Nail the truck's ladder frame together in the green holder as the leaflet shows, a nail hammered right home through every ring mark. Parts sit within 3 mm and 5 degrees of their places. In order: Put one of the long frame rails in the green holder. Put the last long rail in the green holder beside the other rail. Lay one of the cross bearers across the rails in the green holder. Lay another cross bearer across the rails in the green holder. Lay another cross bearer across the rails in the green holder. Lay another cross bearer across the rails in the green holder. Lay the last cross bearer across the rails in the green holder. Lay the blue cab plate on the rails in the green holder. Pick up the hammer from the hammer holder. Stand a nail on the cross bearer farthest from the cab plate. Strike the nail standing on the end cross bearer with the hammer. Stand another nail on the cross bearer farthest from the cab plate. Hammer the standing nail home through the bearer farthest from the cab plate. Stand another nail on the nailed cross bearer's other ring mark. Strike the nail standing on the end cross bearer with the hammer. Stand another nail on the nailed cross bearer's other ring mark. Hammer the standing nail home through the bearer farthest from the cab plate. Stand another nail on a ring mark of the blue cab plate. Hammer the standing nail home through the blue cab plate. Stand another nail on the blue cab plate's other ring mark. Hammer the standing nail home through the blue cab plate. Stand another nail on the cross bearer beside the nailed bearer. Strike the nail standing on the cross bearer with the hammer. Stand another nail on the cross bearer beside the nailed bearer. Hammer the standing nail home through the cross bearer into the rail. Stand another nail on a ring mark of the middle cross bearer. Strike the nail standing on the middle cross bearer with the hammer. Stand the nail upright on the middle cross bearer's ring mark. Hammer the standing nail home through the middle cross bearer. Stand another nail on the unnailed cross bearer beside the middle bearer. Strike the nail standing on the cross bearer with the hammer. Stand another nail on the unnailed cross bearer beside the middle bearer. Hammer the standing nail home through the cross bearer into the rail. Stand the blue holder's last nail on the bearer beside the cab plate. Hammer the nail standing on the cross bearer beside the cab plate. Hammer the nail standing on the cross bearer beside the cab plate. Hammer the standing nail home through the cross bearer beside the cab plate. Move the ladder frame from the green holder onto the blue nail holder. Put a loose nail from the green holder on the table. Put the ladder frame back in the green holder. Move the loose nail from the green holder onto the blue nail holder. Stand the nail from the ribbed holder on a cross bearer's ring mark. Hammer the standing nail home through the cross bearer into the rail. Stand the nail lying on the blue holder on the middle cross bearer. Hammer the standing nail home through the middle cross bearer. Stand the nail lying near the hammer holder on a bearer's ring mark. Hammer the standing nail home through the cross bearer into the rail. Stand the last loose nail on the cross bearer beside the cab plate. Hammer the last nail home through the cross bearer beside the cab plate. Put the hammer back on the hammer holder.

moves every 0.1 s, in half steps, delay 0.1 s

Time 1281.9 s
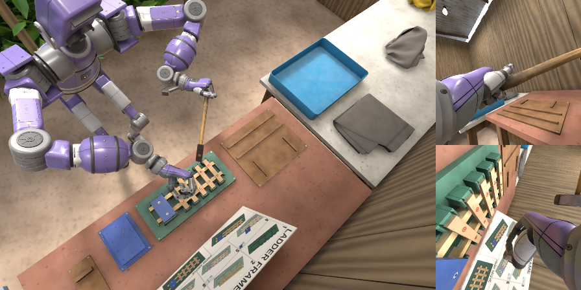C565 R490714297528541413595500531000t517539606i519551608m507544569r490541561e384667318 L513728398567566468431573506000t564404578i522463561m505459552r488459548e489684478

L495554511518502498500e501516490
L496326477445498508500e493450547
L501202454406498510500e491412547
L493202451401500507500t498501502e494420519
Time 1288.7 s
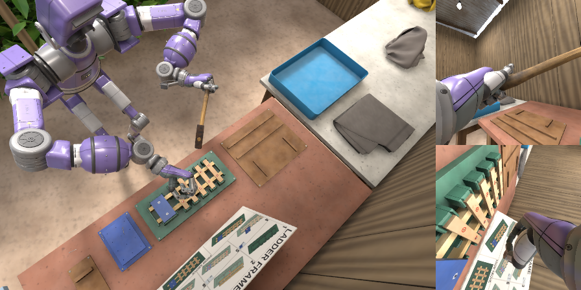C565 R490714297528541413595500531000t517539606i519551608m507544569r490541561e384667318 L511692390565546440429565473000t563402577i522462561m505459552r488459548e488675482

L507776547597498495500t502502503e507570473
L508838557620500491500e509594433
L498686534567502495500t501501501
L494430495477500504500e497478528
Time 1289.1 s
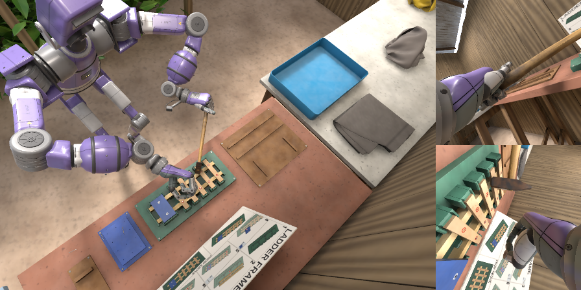C565 R490714297528541413595500531000t517539606i519551608m507544569r490541561e384667318 L512743400568568473433573514000t558394569i523461562m506461555r488464552e489689474

L498252464423498508500e494424556
L498178445397498507500e495408532
L493306469435500503500t498500501e496452514
L498574516526500499500t500501501e500522500
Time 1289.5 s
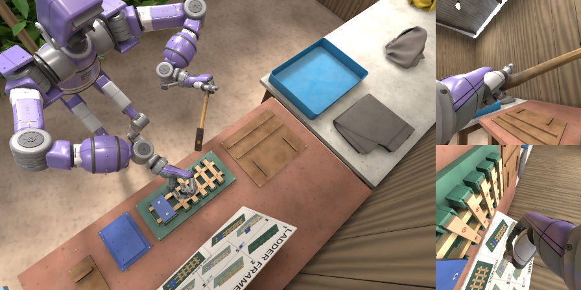C565 R490714297528541413595500531000t517539606i519551608m507544569r490541561e384667318 L511692390566546440430566473000t563402577i522462561m505459552r488459548e488675482

L507776547597500495500t502503503e507568475
L506836557618502491500e509590433
L498686534e505554454
L494428495477500506500e497476532
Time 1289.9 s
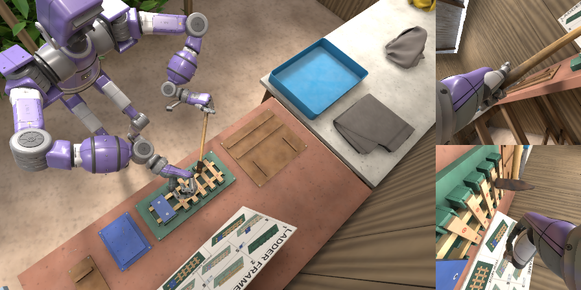C565 R490714297528541413595500531000t517539606i519551608m507544569r490541561e384667318 L512743400568568472433573513000t555394568i523461563m506461555r488464552e489689474

L496326477451498507500e495444548
L496378481472500501500
L497460494t500501501
L500496500500500500500t501502501
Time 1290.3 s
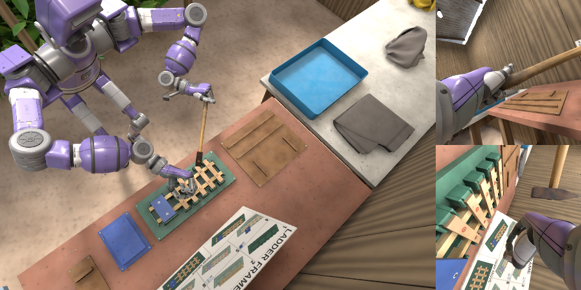C565 R490714297528541413595500531000t517539606i519551608m507544569r490541561e384667318 L512720396566562459431572497000t564403579i522463562m505459552r488459547e489682480

L500496500498500500500
L499424488472500503500t501501501
L498292462423500506500e497450512
L497342475439500503500e497456506
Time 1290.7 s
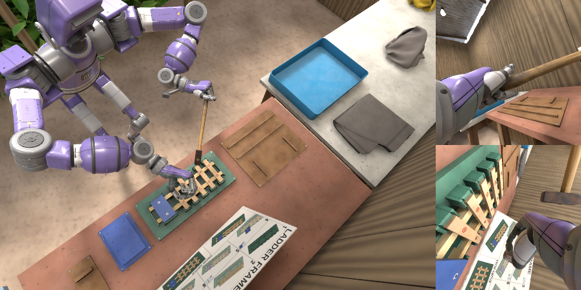C565 R490714297528541413595500531000t517539606i519551608m507544569r490541561e384667318 L512699391566551445430568480000t564404579i522463562m505459552r488459547e488677482

L498582518524500499500e500520498
L507778547595500496500e507572477
L508838557617500493500e509594435
L498690534567502495500
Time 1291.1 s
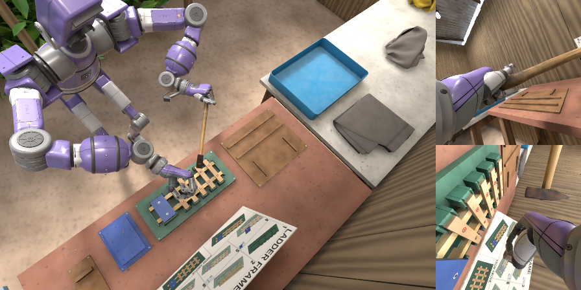C565 R490714297528541413595500531000t517539606i519551608m507544569r490541561e384667318 L513738399568568472432573512000t561398573i522462562m505460554r488461550e490687475

L493428493477500504500e497478526
L498252462424498510500e494422556
L498172443397500507500e494408538
L493310471437502503500t497500501
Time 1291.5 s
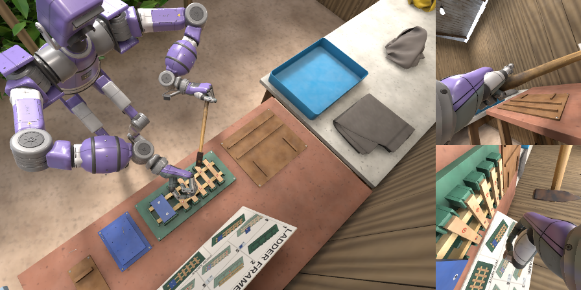C565 R490714297528541413595500531000t517539606i519551608m507544569r490541561e384667318 L512699391566550444430568478000t563403579i522463561m505459552r488459548e488677481

L498580518528500497500t500501501e500520498
L507776547597500493500t502503502e507568475
L506840557620500491500e509596433
L498688534567502495500e505554452
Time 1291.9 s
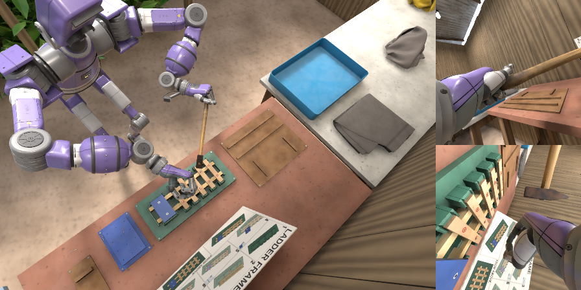C565 R490714297528541413595500531000t517539606i519551608m507544569r490541561e384667318 L513738399568567471433573511000t559398573i522462562m505460554r488461550e490687475

L492434495479500504500e497480526
L498252462424498510500e494422558
L498180445399500507500t504505506e493410531
L493300469435500503500t498499501
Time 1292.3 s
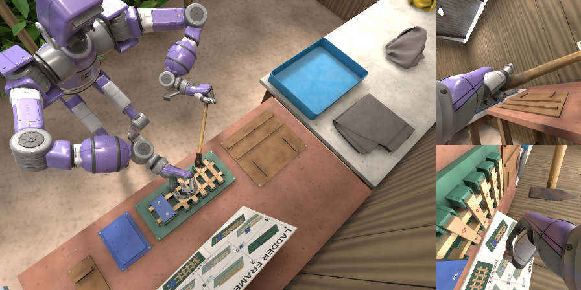C565 R490714297528541413595500531000t517539606i519551608m507544569r490541561e384667318 L512700391566550444430568479000t563403578i522463561m505459552r488459548e488677482

L498576518528500499500t500501501e500518500
L507776545597500495500t501502503e507570473
L508836557618500491500e509596433
L498684534565502493500
